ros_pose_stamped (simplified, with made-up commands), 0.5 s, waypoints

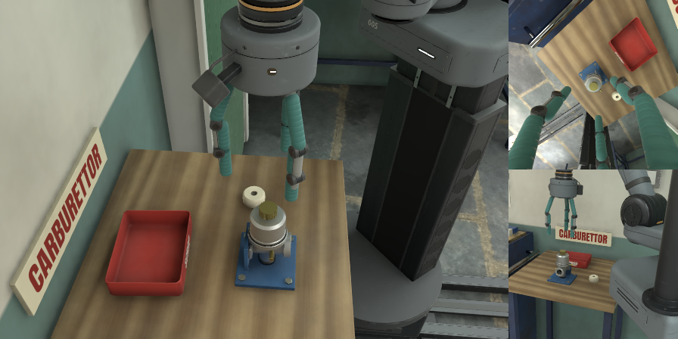R 549 192 206, 1 1 -100, 84 -54 0, 91. Base. Camera 808 557 619, -40 -61 -68, -83 55 0
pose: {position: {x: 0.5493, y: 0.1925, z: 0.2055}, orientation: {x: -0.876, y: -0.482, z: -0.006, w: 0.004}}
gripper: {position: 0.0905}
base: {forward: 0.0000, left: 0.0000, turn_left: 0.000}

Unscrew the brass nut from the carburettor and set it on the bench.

pose: {position: {x: 0.5470, y: 0.1907, z: 0.1588}, orientation: {x: -0.977, y: -0.214, z: -0.002, w: 0.003}}
gripper: {position: 0.0455}
